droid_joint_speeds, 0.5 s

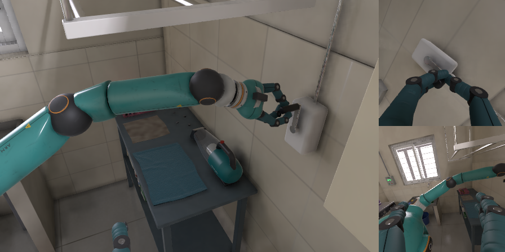R joints 77 48 15 118 -57 75 -80, 301 -97 1380, -8 99 -7, 99 7 -11, 126, tips 0 -75 146, 12 74 147, -12 74 147. L joints 127 45 -97 47 -99 44 73, 818 187 1270, 90 -1 -44, 38 53 76, 0, tips 0 12 144, 12 4 141, -12 -15 146. Torso joints 456. Camera 374 -279 1634, 32 76 -56, 92 -39 -2

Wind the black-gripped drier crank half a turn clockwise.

[0.00, 0.00, 0.00, -0.01, 0.00, 0.01, -0.01, 0.00, 0.000, 0.000, 0.000, 0.000, 0.000, 0.000, 0.000, 0.000, 0.000, -0.01, -0.24, -0.08, -0.09, -0.07, -0.01, -0.83, 1.00, 0.000, -0.002, -0.003, 0.000, 0.000, 0.000, 0.000, -0.004, 0.002, -0.001]
